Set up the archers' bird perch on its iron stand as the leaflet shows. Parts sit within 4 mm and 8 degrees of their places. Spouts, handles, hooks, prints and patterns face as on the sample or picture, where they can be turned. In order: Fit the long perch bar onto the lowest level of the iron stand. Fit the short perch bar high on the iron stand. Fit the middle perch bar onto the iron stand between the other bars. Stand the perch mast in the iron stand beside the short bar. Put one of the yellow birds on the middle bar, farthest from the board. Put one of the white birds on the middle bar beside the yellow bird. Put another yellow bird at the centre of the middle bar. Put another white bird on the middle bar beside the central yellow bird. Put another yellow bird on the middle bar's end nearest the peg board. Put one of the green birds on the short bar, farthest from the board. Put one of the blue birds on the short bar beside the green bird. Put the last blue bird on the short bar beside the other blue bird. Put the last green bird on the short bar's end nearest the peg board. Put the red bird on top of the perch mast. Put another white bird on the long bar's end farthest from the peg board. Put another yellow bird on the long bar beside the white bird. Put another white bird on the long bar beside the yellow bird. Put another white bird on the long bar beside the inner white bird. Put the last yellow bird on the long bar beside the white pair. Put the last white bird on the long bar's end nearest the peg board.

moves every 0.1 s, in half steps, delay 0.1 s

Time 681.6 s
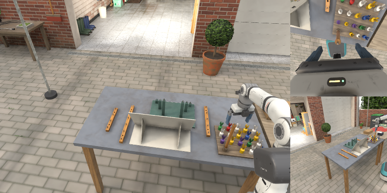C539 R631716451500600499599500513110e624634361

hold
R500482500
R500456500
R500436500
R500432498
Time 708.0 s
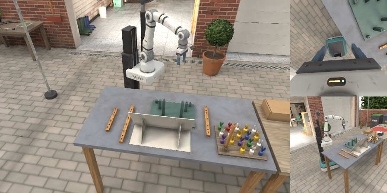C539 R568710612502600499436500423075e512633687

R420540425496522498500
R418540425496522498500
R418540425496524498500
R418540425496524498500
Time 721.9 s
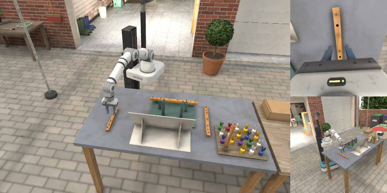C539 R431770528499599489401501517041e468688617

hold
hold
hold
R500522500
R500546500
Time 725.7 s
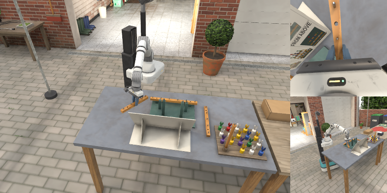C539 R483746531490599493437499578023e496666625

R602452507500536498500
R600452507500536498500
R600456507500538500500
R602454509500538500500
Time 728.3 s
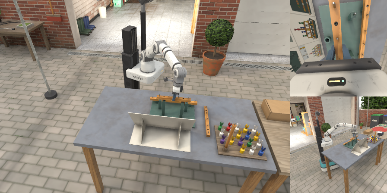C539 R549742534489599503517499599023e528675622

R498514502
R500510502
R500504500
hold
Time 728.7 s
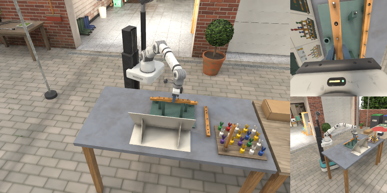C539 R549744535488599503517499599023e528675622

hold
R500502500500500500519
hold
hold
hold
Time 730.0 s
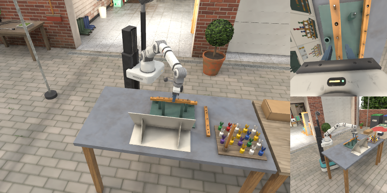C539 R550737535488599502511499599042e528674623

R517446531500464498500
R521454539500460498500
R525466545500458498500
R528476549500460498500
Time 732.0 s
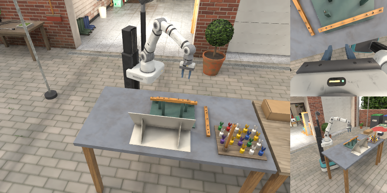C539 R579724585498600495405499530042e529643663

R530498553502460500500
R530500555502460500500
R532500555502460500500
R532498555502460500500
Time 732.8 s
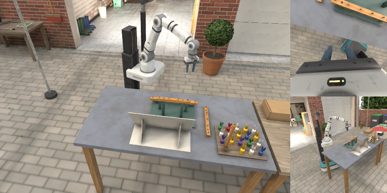C539 R592724607500600497403499474042e529639673

R530500555502458500500
R528500555502460500500
R530498555502460502500
R530498555502460502500
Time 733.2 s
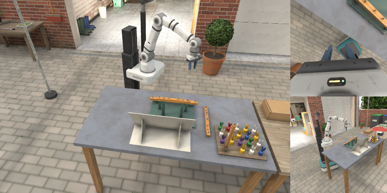C539 R598724619500600498414500448042e529638678

R532502555502460502500
R530504555502460500500
R530508555502460500500
R528516551502460500500
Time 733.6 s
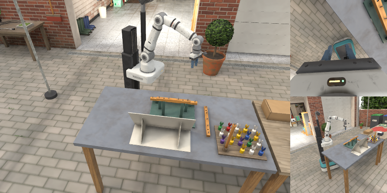C539 R604725629500600500432500427042e531638681

R523526541502464502500
R515534528502472502500
R507534516502482500500
R502524506500492500500
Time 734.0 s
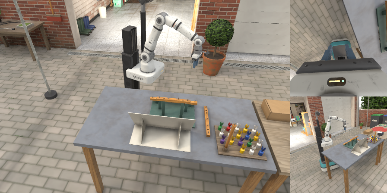C539 R608731636499600501448500414042e534639681

R500514502
hold
hold
hold
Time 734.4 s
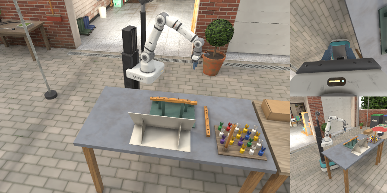C539 R608733636499600500449500414042e534639681

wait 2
B502500501
B508500505
B516500512
B525501521
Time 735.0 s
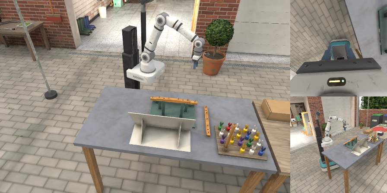C539 R612733635499600500450500414042e537639680

B534501530
R502500500 B542502537
B547502543
B551503549
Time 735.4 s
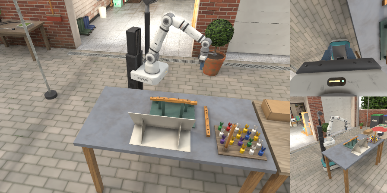C539 R628733635499600500455500411042e552639675

R500500502 B553504551
B553505550
B551505546
B548506542
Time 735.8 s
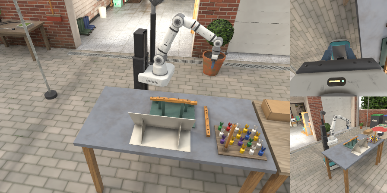C539 R657733642499600500467500406042e573639672

B543507534
B537508525
B529508512
R498498498 B520509502
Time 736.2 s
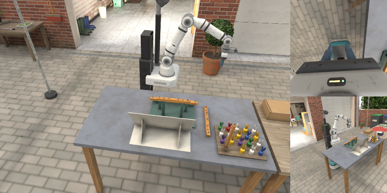C539 R674733649499600500476500403042e590639671

B510510494
hold
B500510493
R498500500 B500510495
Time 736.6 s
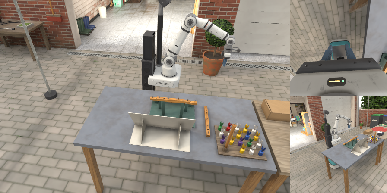C539 R676733648499600500476500403042e592639670

B502510497
B503510499
B504510500
B505510502
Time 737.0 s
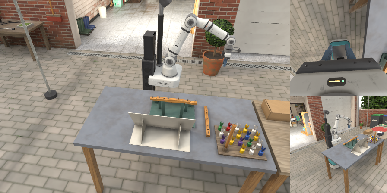C539 R677733647499600500476500403042e594639670

B506510504
B507510506
B507510507
B508510508
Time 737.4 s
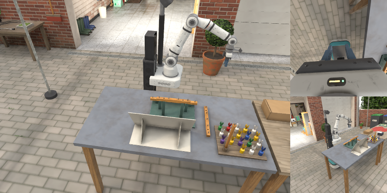C539 R680733648499600500477500403042e597639670

B509511508
B510511507
B510511505
B511511505
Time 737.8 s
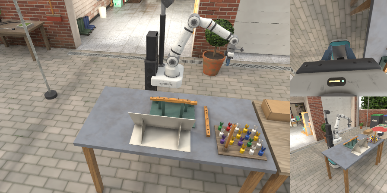C539 R685733651499600500479500402042e601639670

B511511505
B511511505
B511512504
B512512505
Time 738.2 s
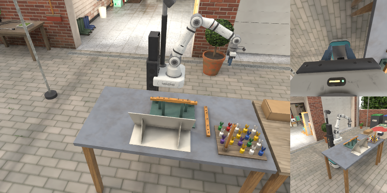C539 R690733653499600500482500402042e606639670

B512512504
B511512503
B510513503
B510513504
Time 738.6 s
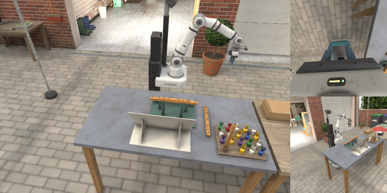C539 R695733654499600500484500401042e610639670

B511513504
B511513503
B510513502
B508514502
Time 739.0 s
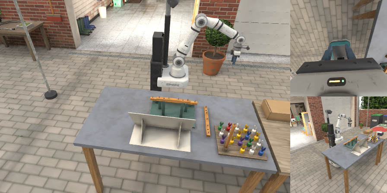C539 R700733656499600500486500401042e615639670

B508514502
B507514503
B507514503
B506514503
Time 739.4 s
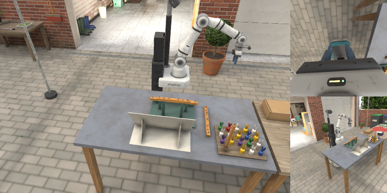C539 R703733657499600500487500401042e618639670

B505514504
B504514503
B503514504
hold
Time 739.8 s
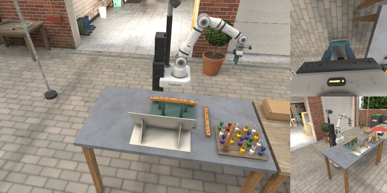C539 R705733657499600500487500401042e619639670

hold
hold
B500500500
hold
hold
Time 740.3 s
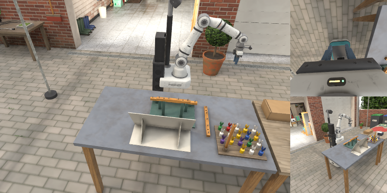C539 R704733657499600500487500401042e619639670

hold
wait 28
B500500502
B500500505
B500500509
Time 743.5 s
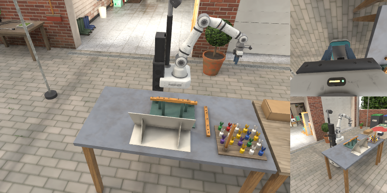C539 R705733657499600500487500401042e619639670

B500500510
hold
hold
hold
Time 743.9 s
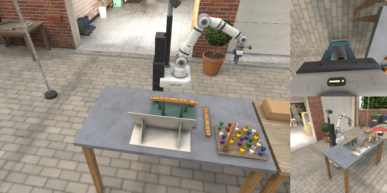C539 R705733658499600500488500401042e619639670

hold
B500500500
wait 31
B500500499
B497500493
B493500483
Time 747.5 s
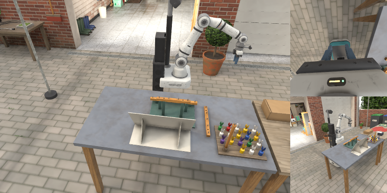C539 R705733658499600500488500401042e619639670

B488500467
R498498498 B484500452
R500500496 B479500437
B475500423
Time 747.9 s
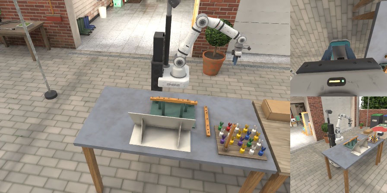C539 R698733651499600500482500402042e613639668

R498500498 B471500410
B469500399
B467500387
R498500498500502500500 B466500379
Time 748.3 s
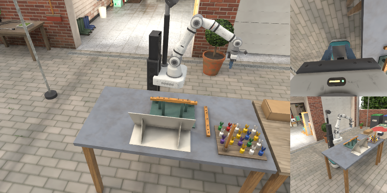C539 R679733631499600500464500407042e599639664

B466500373
B467500367
B468501364
R500498502 B470500368
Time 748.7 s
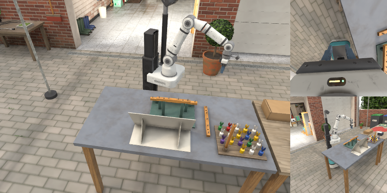C539 R653733613499600500445500417042e583639662

B473499374
B475500383
B479499395
R502500500 B484497410
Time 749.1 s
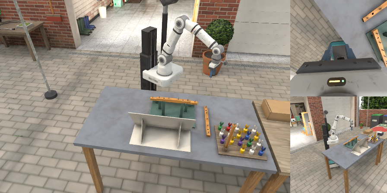C539 R628732599499600500429500429042e568639660

B488498425
B493497445
R502500502500498500500 B498496466
B499496486
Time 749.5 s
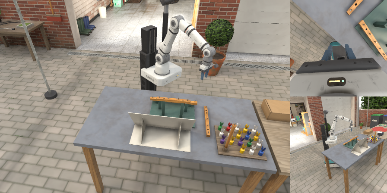C539 R615733591499600501422500437042e562639659

R504500506 B498496506
B497496525
R502498502 B496496545
R504500502 B494496563
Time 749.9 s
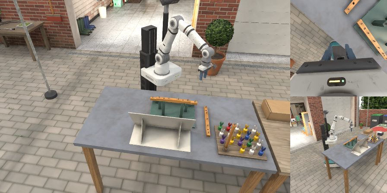C539 R617733595499600501424500435042e562639661

B493496579
B492498588
R502500502 B493499596
B493499605
